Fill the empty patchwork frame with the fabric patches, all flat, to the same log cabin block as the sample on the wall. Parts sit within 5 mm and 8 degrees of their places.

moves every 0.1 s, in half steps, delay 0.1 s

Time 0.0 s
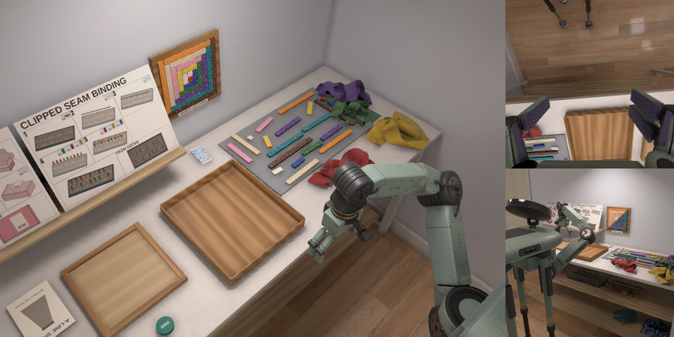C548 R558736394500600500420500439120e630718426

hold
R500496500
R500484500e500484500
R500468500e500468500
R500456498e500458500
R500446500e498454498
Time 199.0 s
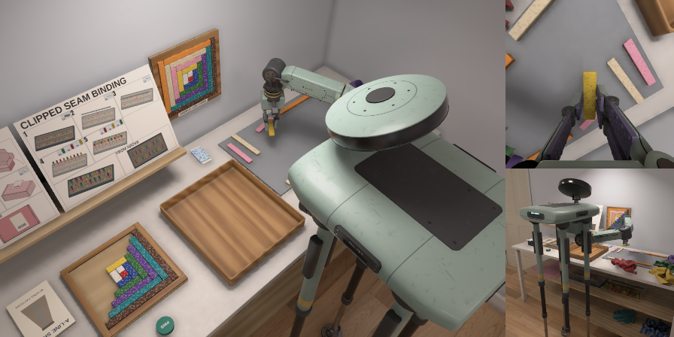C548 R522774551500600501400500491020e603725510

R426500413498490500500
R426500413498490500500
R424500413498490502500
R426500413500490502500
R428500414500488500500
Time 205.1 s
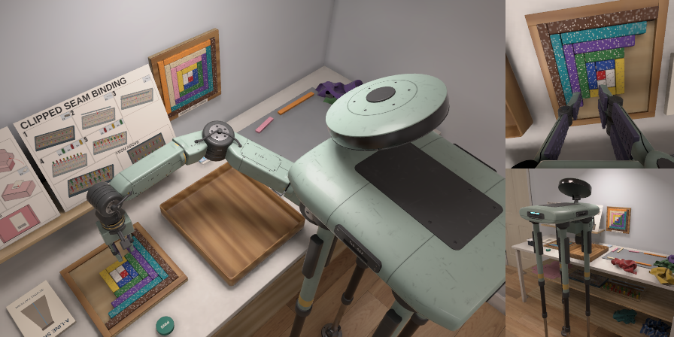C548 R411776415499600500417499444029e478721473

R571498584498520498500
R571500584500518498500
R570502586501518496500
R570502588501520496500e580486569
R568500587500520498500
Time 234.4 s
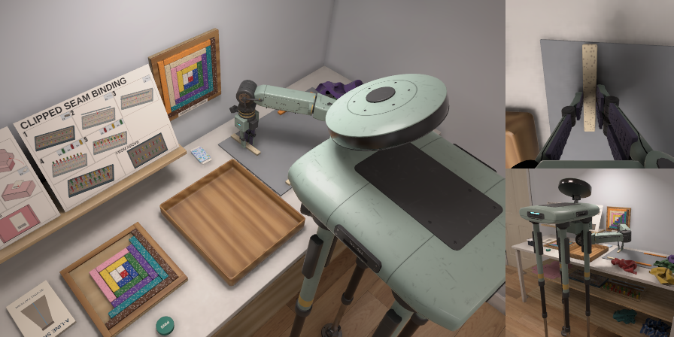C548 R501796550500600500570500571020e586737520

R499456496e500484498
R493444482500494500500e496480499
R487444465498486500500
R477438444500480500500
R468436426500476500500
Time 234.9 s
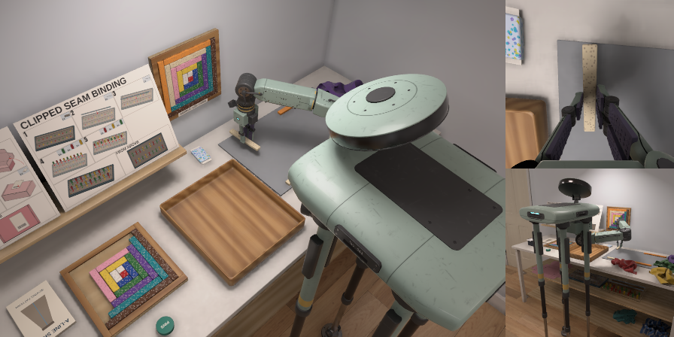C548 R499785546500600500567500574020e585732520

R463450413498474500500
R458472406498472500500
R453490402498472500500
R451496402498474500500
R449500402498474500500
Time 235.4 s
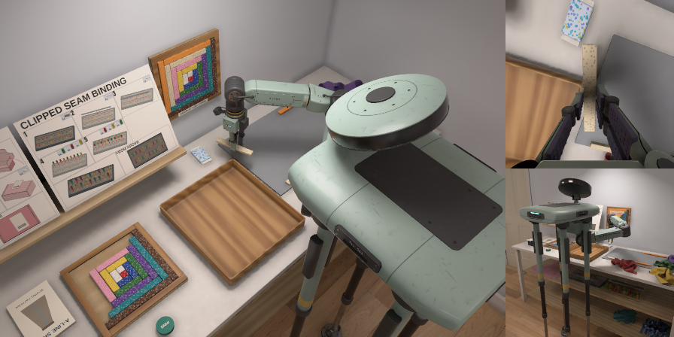C548 R489774523500600500547500588020e578726521

R445500401498474502500
R442500406500474502500
R441500408500474500500e419496506
R437502407498474500500e408498501
R435500409498474500500e407498497
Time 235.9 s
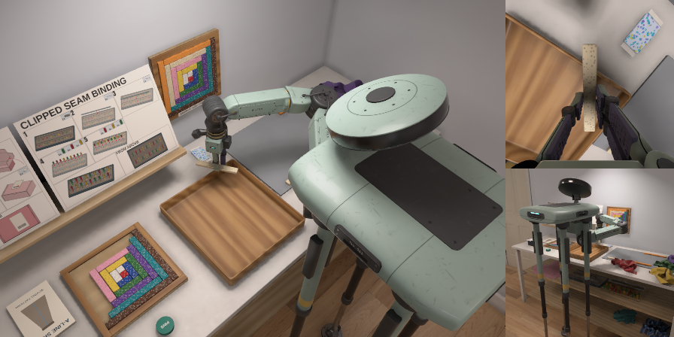C548 R474774497500600501524499597020e560723523

R434500413500474502500
R432500413500474502500
R430500414500474502500
R426500415500474502500
R423500419500474500500
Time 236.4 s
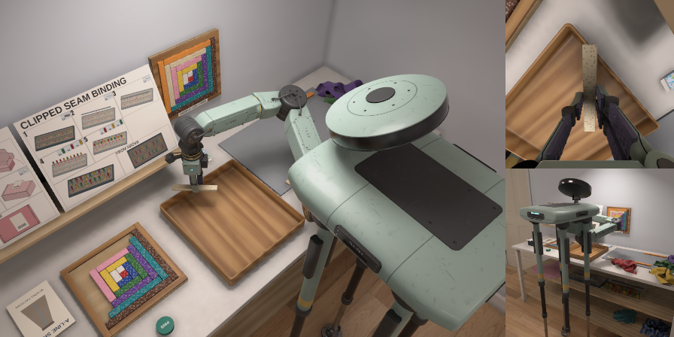C548 R456774473500600500500500600020e533722519

R422500423500474500500
R420500422500474502500
R420500424500474502500
R417500428500474502500
R412500431500474502500
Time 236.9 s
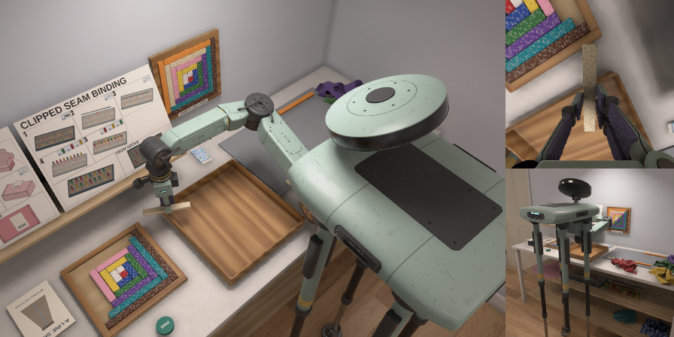C548 R435774451501600500476500597020e506721506

R411500435500474502500
R409500436500472502500
R410506441499474504500
R408516442499474504500
R412538449500474502500
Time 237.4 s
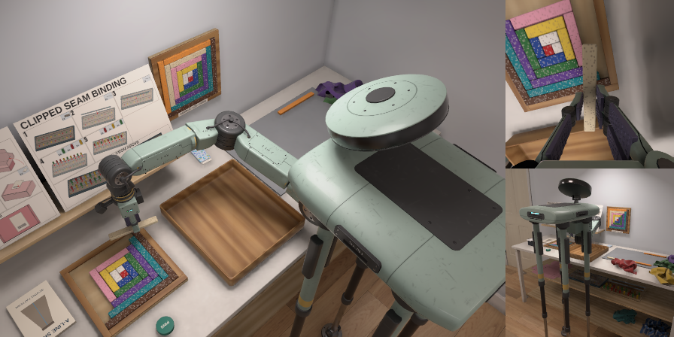C548 R411774433501600500452501588020e484723485

R421556457500474502500
R439558469501478504500
R455550481501482504500
R473532490500488502500
R488516498500494502500
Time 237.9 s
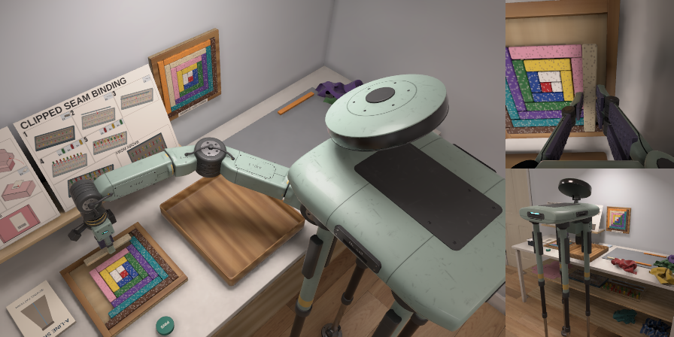C548 R393787422501600500434500575020e472731464

R496506501
hold
hold
hold
R500508500
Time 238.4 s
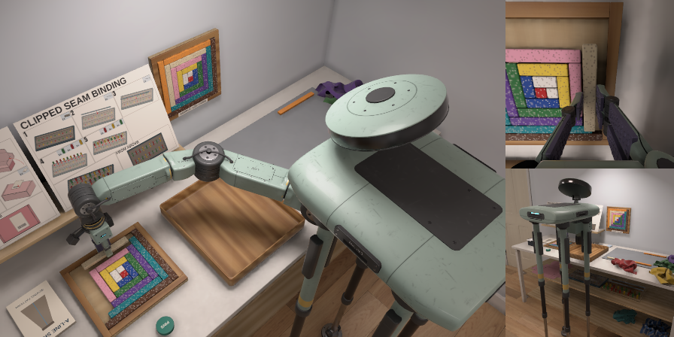C548 R391789421500600500432500574020e472733463

R500514500
R502516500
R504512501
R506508501
R510504500
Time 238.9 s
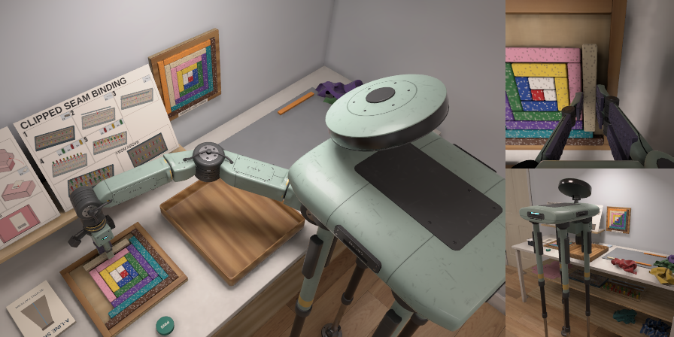C548 R392792421500600500432500574020e472734464

hold
R502500500
R500500500
hold
R500500500500500500510
R500500500500500500508
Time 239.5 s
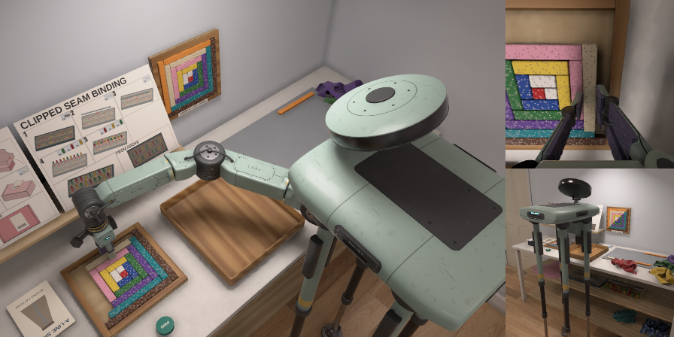C548 R393792421500600500432500574020e472734465

hold
hold
R500498500
R500484500
R500468502
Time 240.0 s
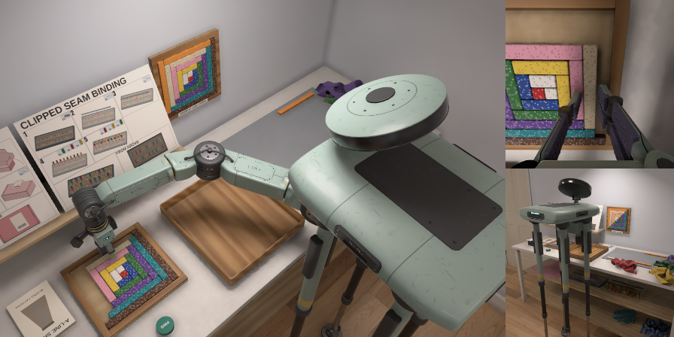C548 R393792421500600500432500574029e472734465

R503450507
R506434511
R507414518
R508402520
R510396522
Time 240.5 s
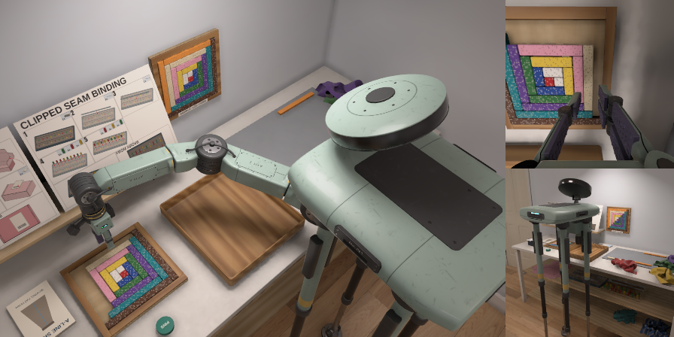C548 R394777424500600500432500574029e474726466

R513394527
R514398530500498498500
R515398534
R519400539
R525406548
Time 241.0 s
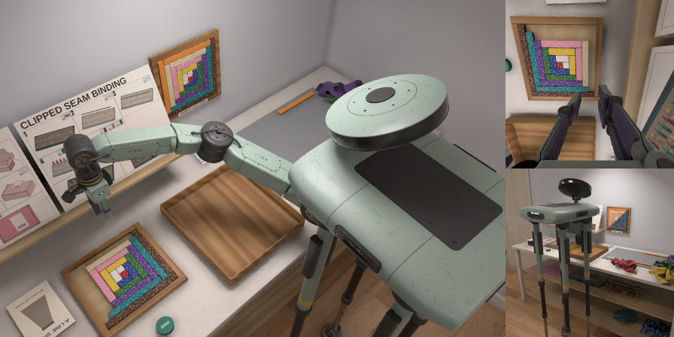C548 R397749431500600500432500573029e477713465

R535434566
R545462581
R555484591
R561494590e555502589
R564500587
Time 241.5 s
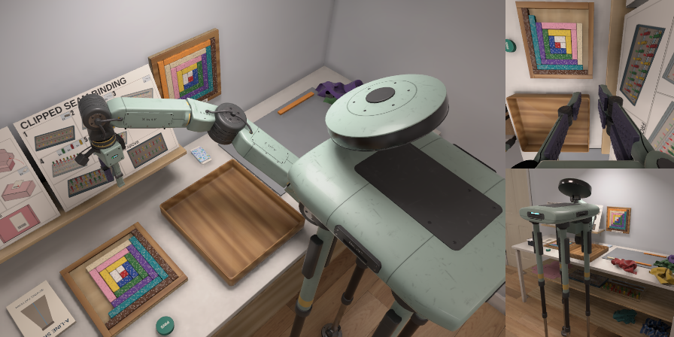C548 R408734450500600500432500573029e487705478

R566502585
R571502584
R573502580
R576502575
R579502573
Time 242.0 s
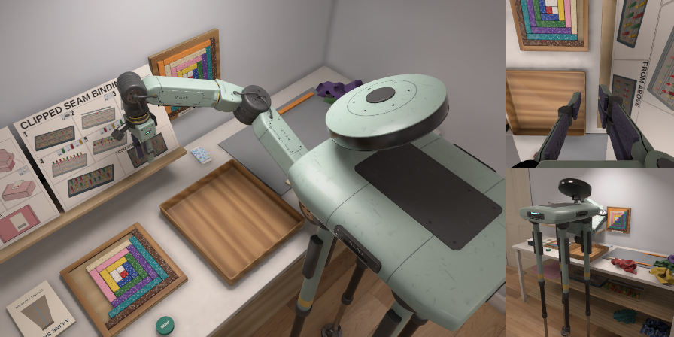C548 R426733473500600500432500573029e506706499

R583500572
R584500566
R587500563e592498537
R589500561e600488529
R594500558e601496525
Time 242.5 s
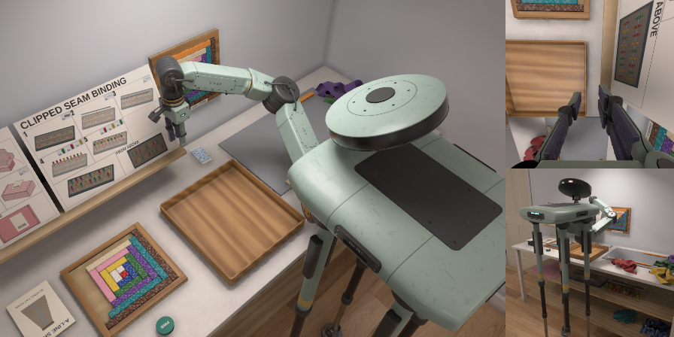C548 R449733491500600500432500573029e530707513

R595502552e596510522
R596502548e597512516
R599500545e606492501
R602500541e609490494
R603500536e604502491
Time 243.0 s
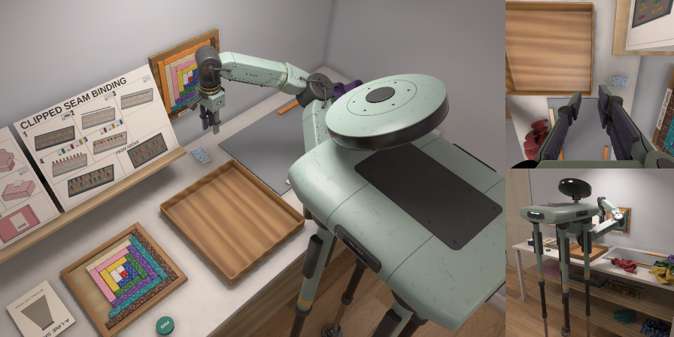C548 R475734506500600500432500573029e558707517

R606500532e608496479
R607500526e608498473
R606498520e600504470
R609500516e605498456
R608500512e603498448
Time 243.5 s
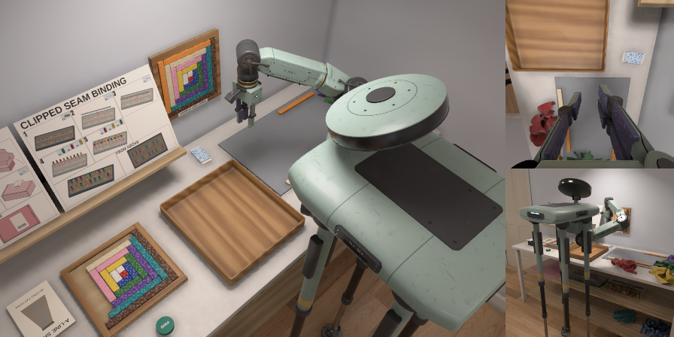C548 R503733513500600500432500573029e587707512

R609502506e603494435
R606512499e594508438
R599526496500498498500e589514435
R577554493e576520440
R561582492e565532450
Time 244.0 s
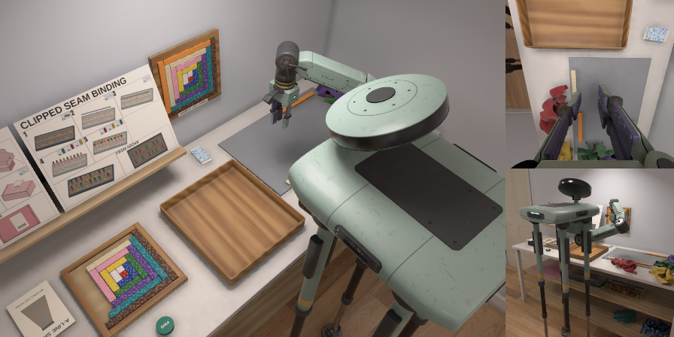C548 R532736515500600501431499573029e614709495

R546596493498500500500e553526452
R538600494e546528456
R534604493e539544469
R528602493e533556480
R526606493
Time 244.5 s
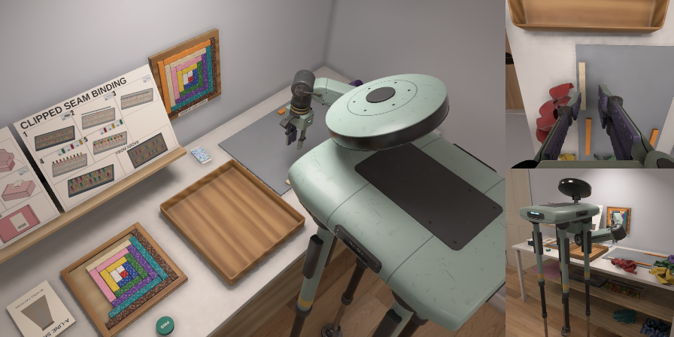C548 R545761513500600500431500572029e628718483

R524600493
R520586494
R513564497
R509538498
R504518499
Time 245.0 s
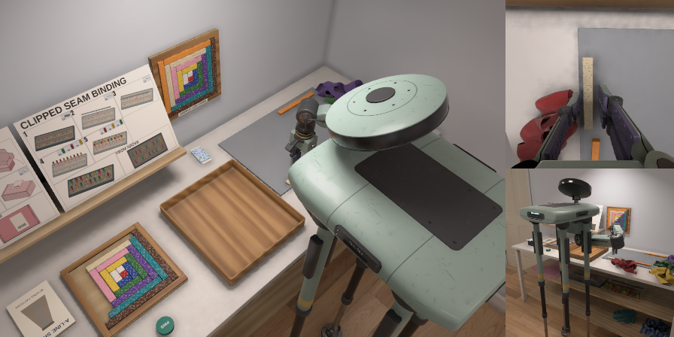C548 R550786511500600500431500573029e635731479

R502506500
R500502500
hold
hold
R502518500
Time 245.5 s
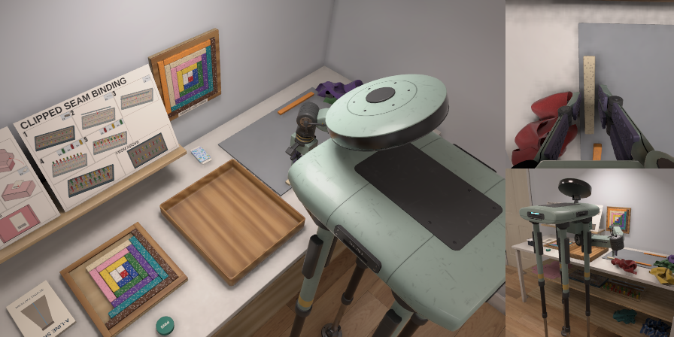C548 R551789511500600500431500572029e635733479

R504536503500498500500
R504534503
R502522500
R500512498
hold
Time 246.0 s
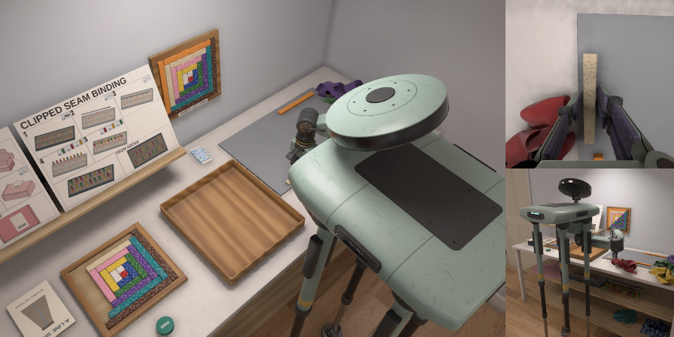C548 R551795511500600500430500572029e636736478

hold
R500500500500500500482
hold
hold
hold
hold
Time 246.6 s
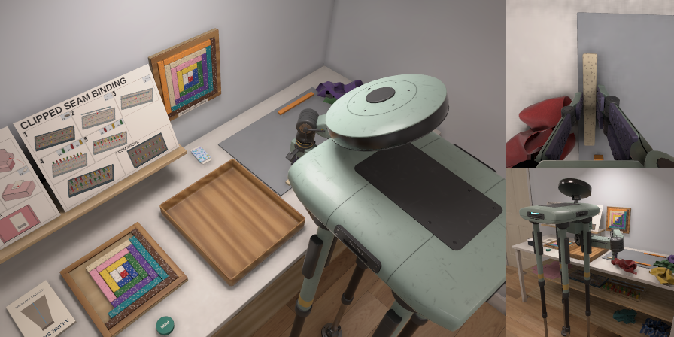C548 R551796511500600500430500572021e636736478

hold
hold
hold
hold
hold
